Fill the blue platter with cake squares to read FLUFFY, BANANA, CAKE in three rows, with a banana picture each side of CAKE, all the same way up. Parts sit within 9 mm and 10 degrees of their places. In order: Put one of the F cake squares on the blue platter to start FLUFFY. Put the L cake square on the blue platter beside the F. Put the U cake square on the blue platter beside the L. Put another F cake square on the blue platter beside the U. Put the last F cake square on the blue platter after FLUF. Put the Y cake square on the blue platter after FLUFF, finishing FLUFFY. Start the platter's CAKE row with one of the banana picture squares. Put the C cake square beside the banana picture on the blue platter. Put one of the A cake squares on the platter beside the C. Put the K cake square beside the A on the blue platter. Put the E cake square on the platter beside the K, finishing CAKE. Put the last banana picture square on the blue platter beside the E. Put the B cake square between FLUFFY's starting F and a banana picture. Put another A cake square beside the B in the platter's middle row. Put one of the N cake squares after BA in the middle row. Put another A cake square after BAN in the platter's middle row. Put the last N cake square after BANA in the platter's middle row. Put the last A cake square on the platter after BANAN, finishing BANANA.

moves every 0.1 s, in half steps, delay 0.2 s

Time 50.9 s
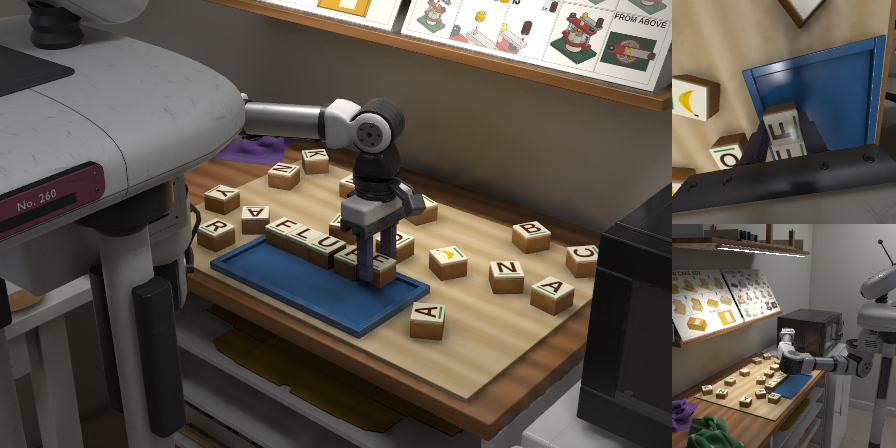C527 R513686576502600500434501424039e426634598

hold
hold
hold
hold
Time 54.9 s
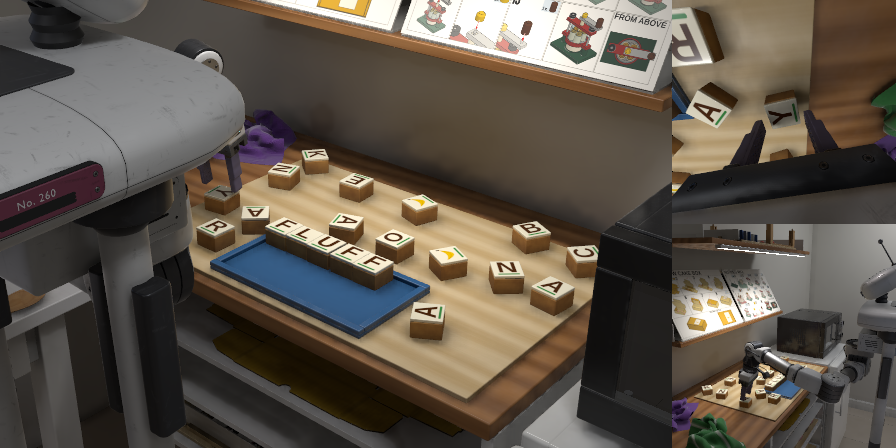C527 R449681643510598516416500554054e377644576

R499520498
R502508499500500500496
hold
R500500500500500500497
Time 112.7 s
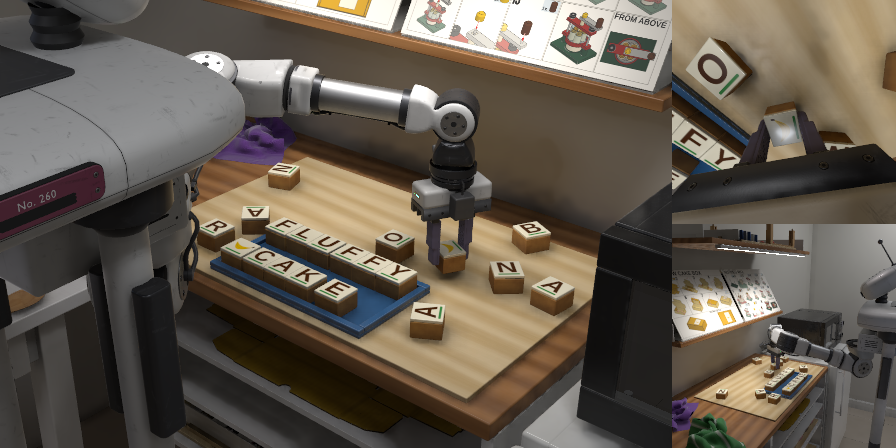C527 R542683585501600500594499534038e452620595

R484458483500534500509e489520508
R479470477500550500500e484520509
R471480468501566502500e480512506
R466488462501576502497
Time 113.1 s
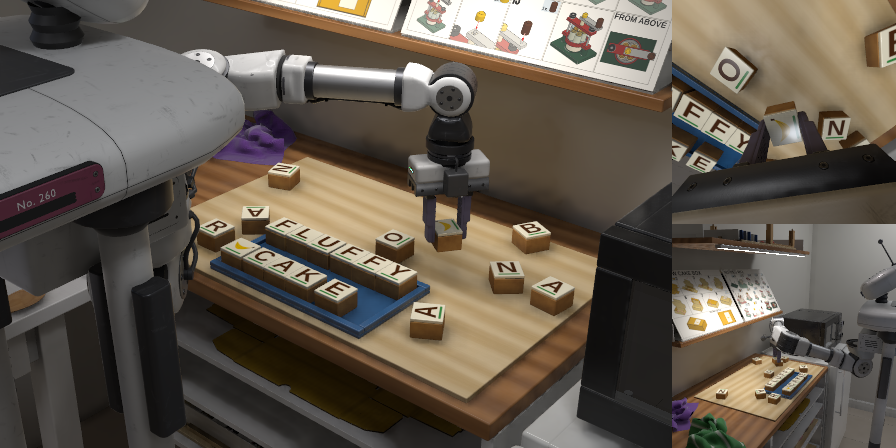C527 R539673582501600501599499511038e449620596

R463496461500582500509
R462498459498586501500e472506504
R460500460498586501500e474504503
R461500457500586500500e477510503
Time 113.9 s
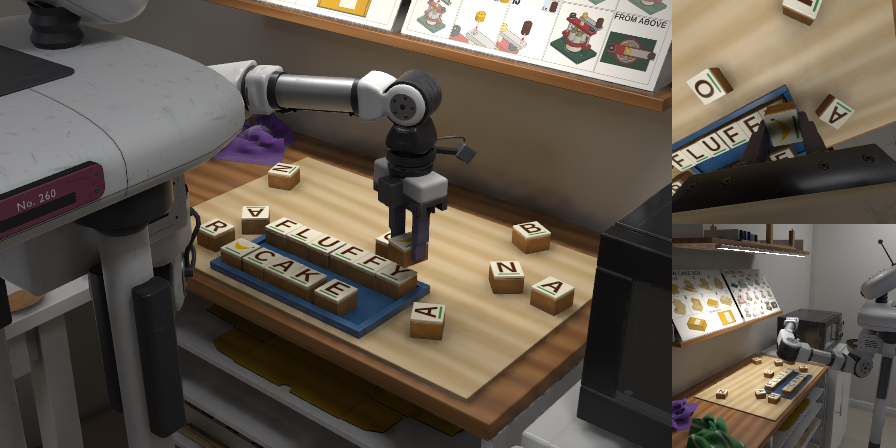C527 R522672565501600502542501409038e439625598

R460500460498586501500e486518503
R462500459500584500500e485508501
R465500460500580500500e481482494
R468500465501574502500e486486496
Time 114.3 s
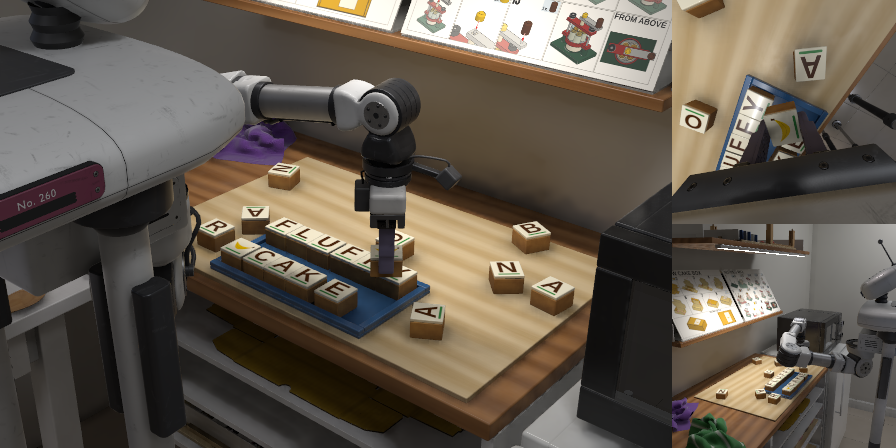C527 R515672558501600501488501401038e436629598

R471502472499560503500e492508502
R480504479498544501500e497518504
R489504488498526501500
R494502494500514500500
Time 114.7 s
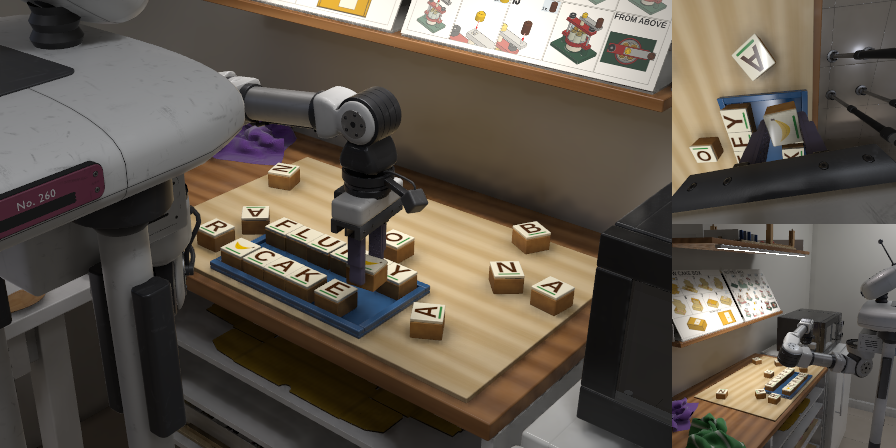C527 R508672550500600501439501420038e433629598

R499502498
hold
R500500500
hold
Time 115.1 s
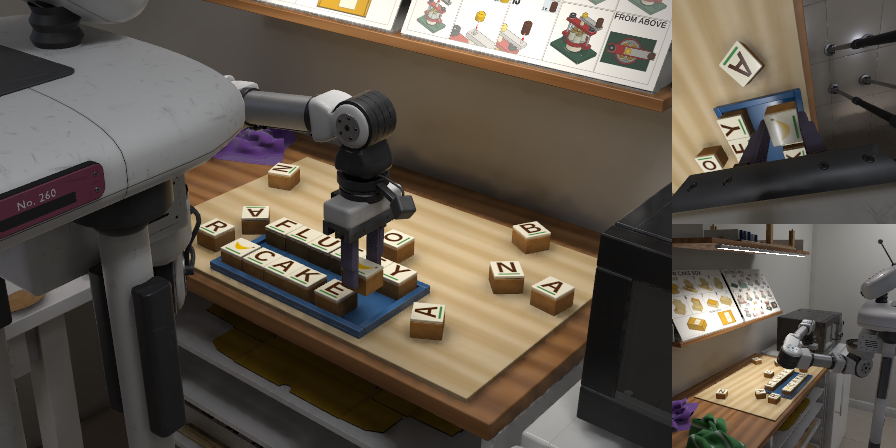C527 R507673549500600501435501424038e433630599

hold
R500514500
R500528500
R499542498
R497550499
R494540506
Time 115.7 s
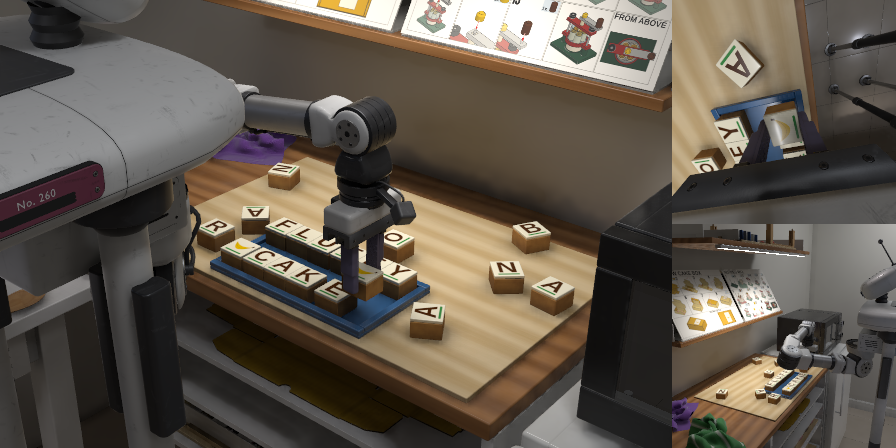C527 R507676549500600501435501424038e433631599

R490522510
R489508508
R490504507
R494506506
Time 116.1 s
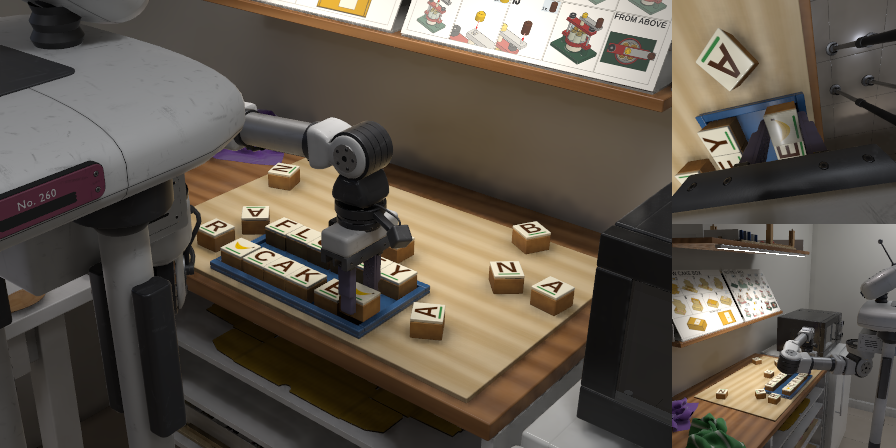C527 R506684551500600501435501424038e430636599

R496512502
R499512498
R499510498500500500510
hold
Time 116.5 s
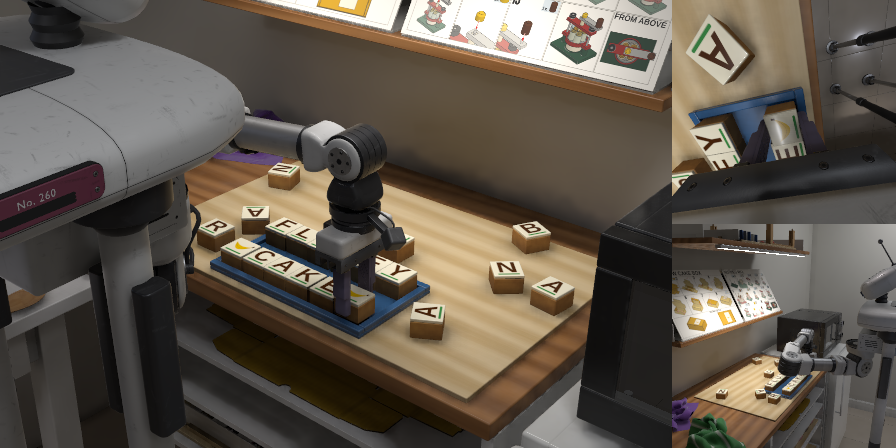C527 R505686551500600501435501424038e429637599

hold
hold
hold
hold
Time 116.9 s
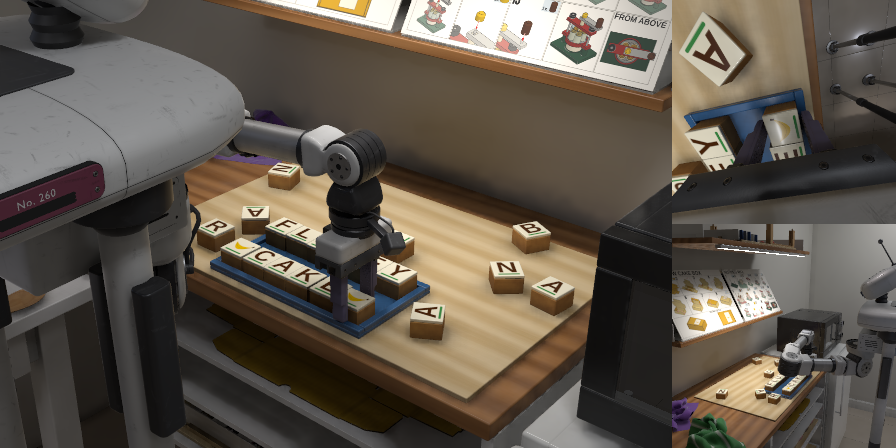C527 R505686551500600501435501424048e429637599

R500490500
R500480500
R500468500
R504462503
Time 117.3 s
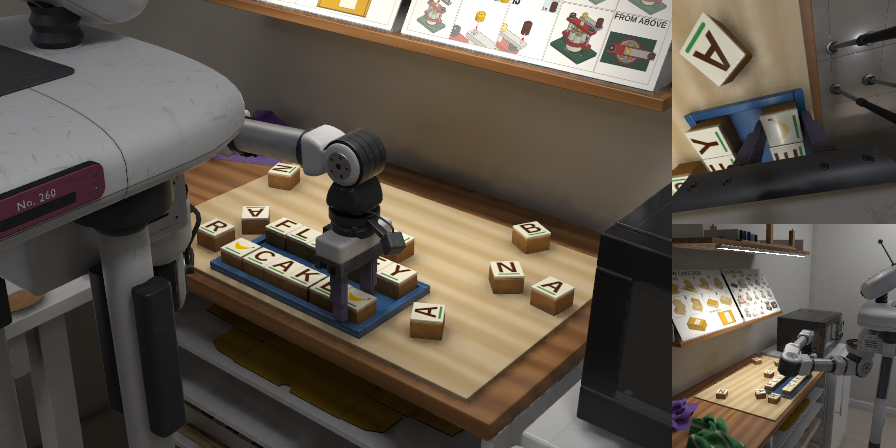C527 R505685551500600501435501424048e429636599

R511460508503502501500
R520462516506506503506
R537472530512510505500e534444491
R555482543515514508500e548436488
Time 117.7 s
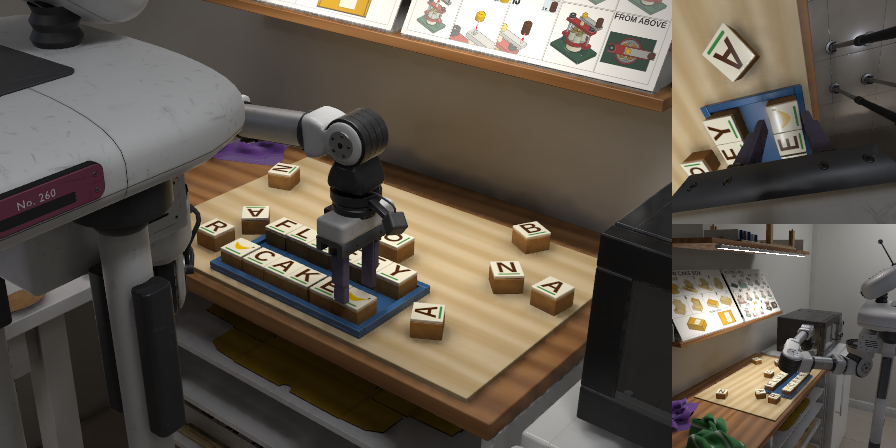C527 R506678552500600502434501425048e430633599

R571492557522520511500e571452489
R583498566525522512500e586468488
R590500570525524514500
R592500573526524515500
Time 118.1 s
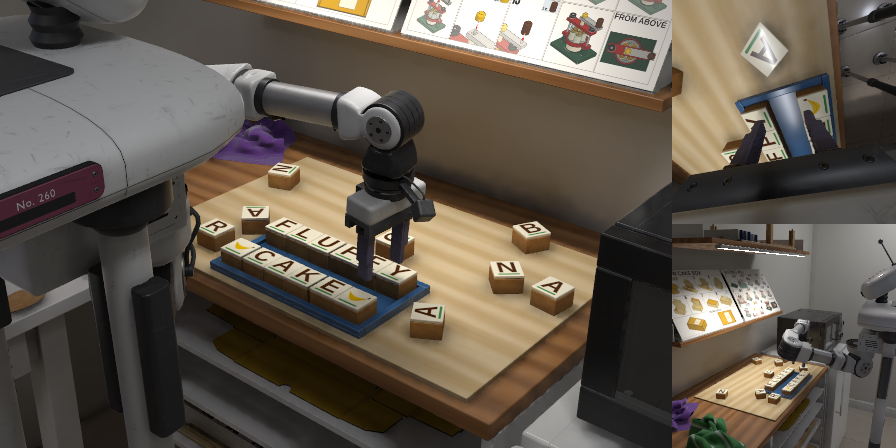C527 R519674562494599516425506434054e445621596

R593500575527524517500
R594500574527524520500
R594500574526522518500
R593502572523520517500
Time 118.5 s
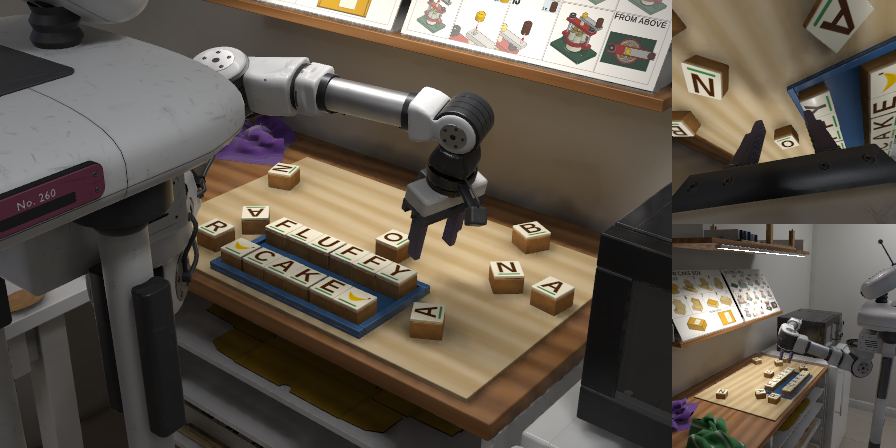C527 R536673576488594532415507447054e460617593

R593506575519516515500
R592514573513512511500
R587520569508508507500
R580522564
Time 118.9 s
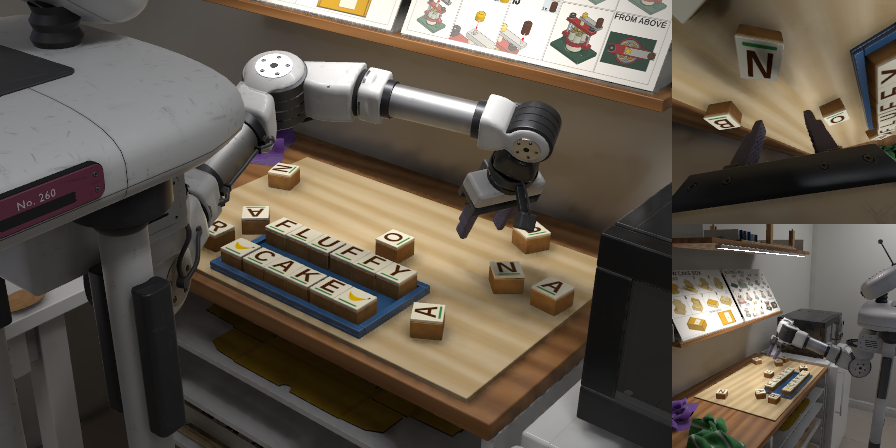C527 R556673591481585549408503460054e480618585

R564516552504502500500
R546508539
R528502523
R516502512
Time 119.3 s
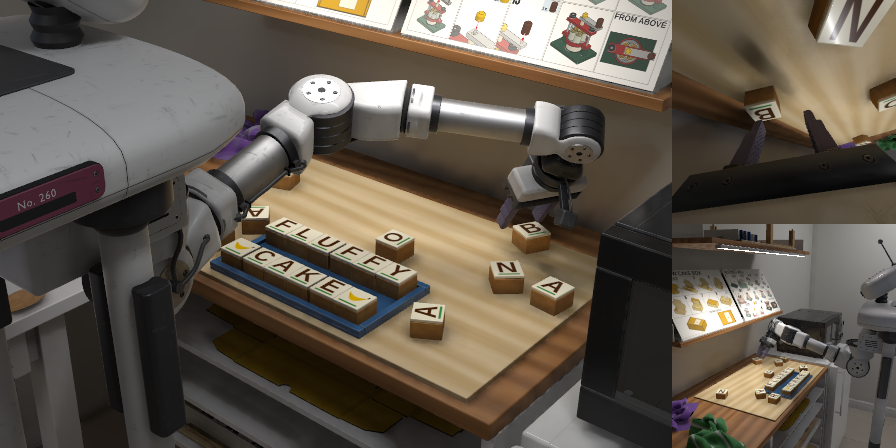C527 R574677605480583553407501463054e497625576

hold
hold
hold
hold
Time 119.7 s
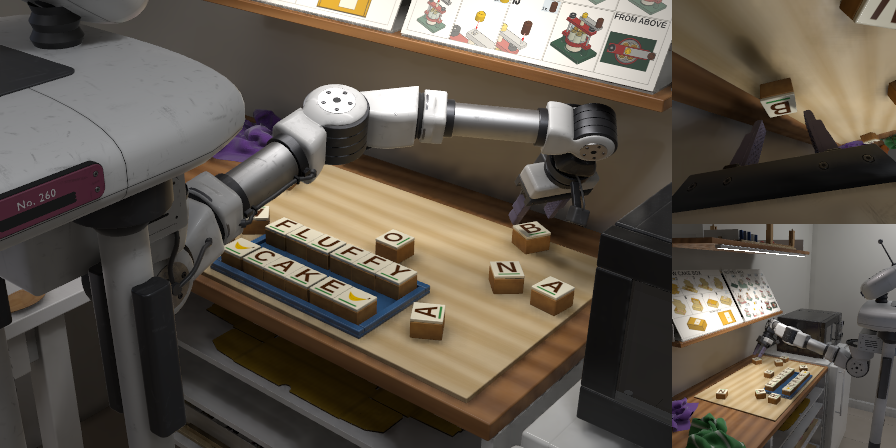C527 R577677608480583553407501464054e498626575

hold
R501512502495502498500
R501524502488502495500
R501534502486502494500
R501536497483502493500
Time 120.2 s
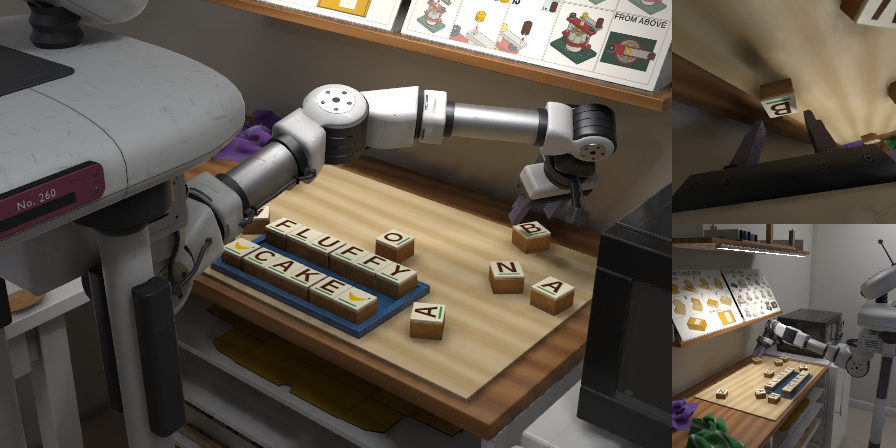C527 R577679608482584551406501465054e497627576

R501532497480500493500
R500522500479500491500
R502514499480500493500
R501508497484500495497
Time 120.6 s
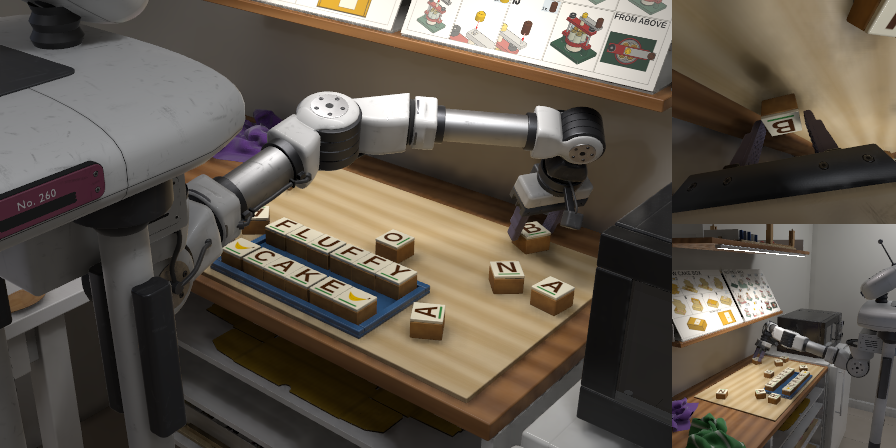C527 R577685608486591539406501465054e495631580

R499504498489500497496
R500502500494500497500
R500500500
R500500500500500500497
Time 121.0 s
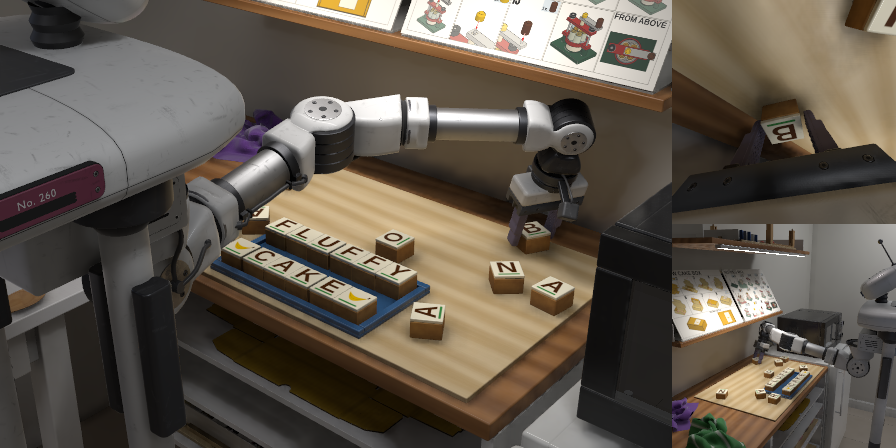C527 R577687608490595530406501465054e493632581

hold
R500500500500500500497
hold
R500500500500500500497
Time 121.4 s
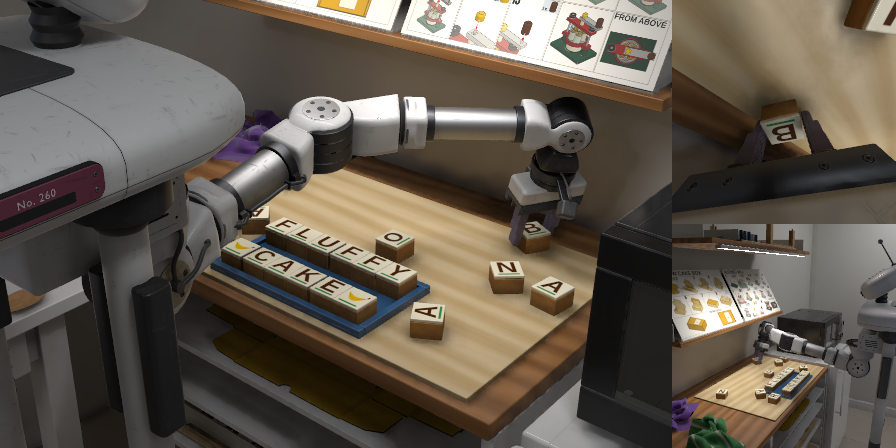C527 R577687607490595529406501465045e493632581

hold
hold
hold
R500494500503500496497
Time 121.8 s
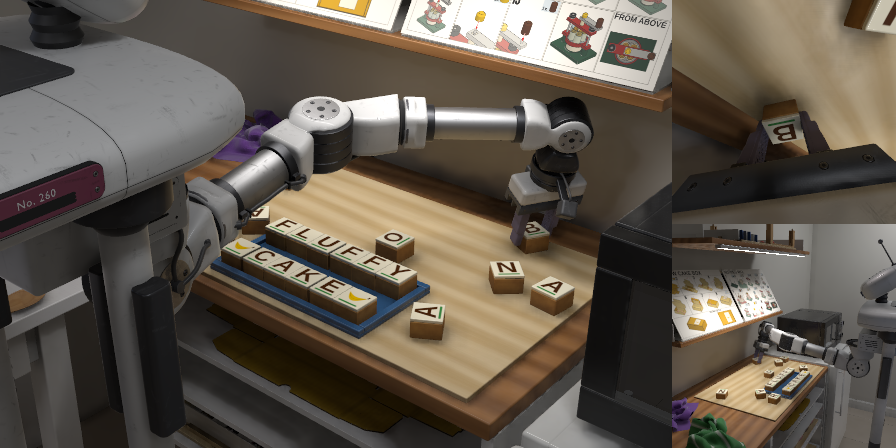C527 R577687607490595529406501465042e493632581

R500486500510502493496
R500476500519504485500
R500470500524504478500
R500464500530504475500
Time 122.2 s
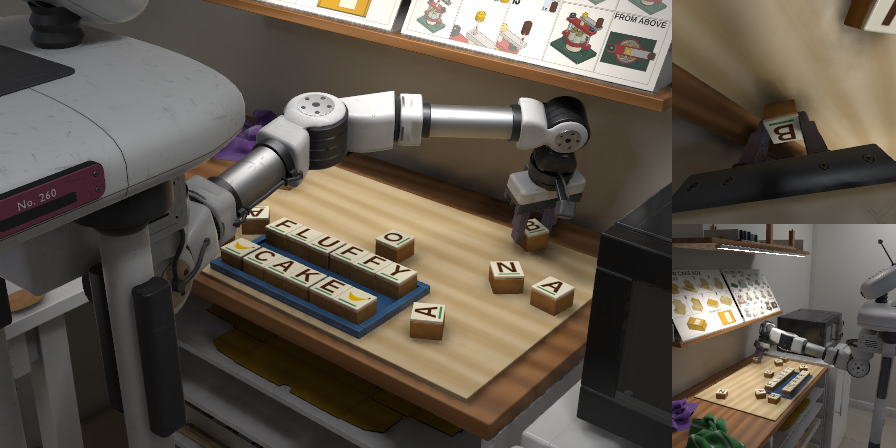C527 R577685608494594534406507466039e491631582

R498458501530506475500e451472519
R488452499523508479500
R472450499515510485500
R451464497508516494500
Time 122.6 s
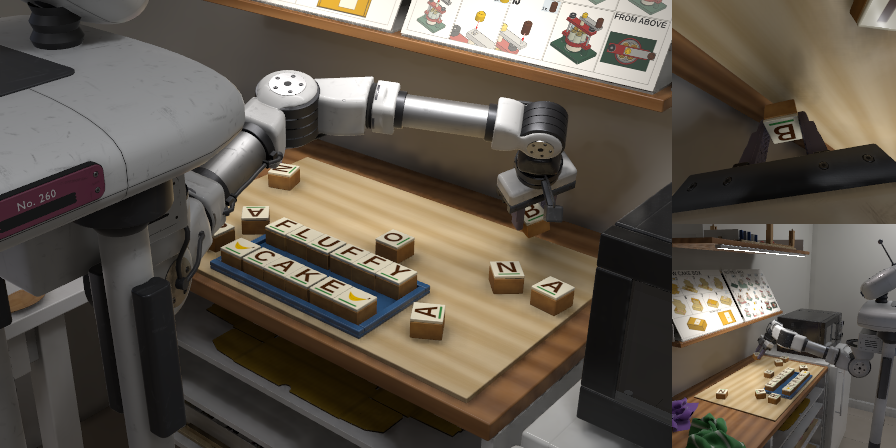C527 R577677607513584553408530474039e481624587

R429482495501520502500
R409496495495526507500
R393500492491530509500e378516534
R383500490491532512500e373530530
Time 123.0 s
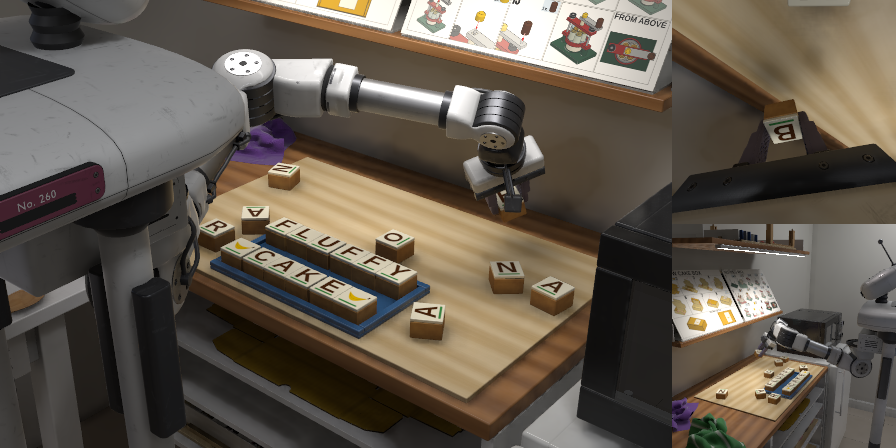C527 R562671606523582553406533489039e460617593

R380502492491532514500e370520515
R377502491491532514500e368510500
R377500491491534514500
R377500491492534515500
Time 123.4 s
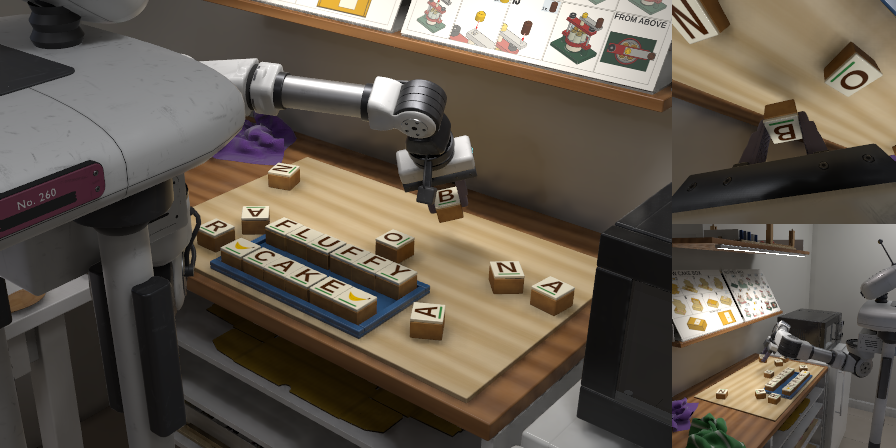C527 R540671605527586544404526508039e439621596

R379502490495532516500
R379502490495532516500
R379500490495534516500
R377500491497534515500
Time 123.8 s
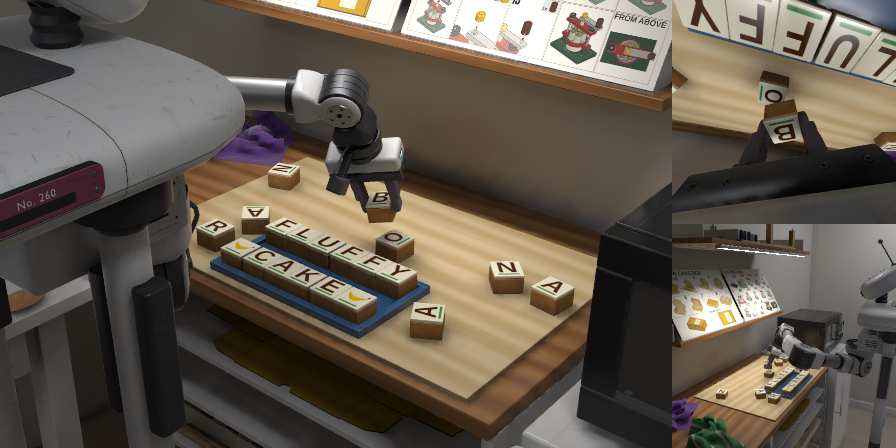C527 R511671602526590533407515533039e405624590

R380500492500534516500
R384502492500532516500e406534439
R396502492499528514500
R415502494499522512500
